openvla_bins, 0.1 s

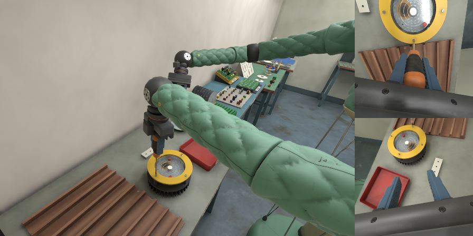R -5 -92 879, -16 96 -22, -99 -15 6, 50. L -69 103 633, -9 84 53, 58 48 -66, 27. Base. Camera 658, 9 -84 -53

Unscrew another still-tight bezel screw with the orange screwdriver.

128 128 128 128 128 128 115 128 130 129 129 121 124 0 128 128 128
